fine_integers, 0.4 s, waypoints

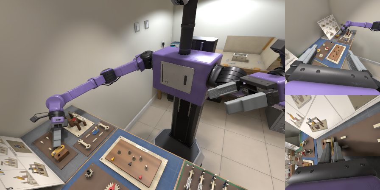R 742 -251 30, 46 64 -62, 17 -75 -64, 14. L 380 276 326, 65 -69 -32, -76 -57 -29, 94. Base. Camera 705 318 537, -57 -59 -57, -68 73 -7
74174,-25107,3041,-23259,120,-6485,1428,38009,27630,32554,19708,-12594,16263,9400,0,0,0

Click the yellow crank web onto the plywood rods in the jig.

74371,-26012,4824,-23979,-295,-6938,3228,38003,27627,32552,19708,-12596,16263,9400,2,0,-5
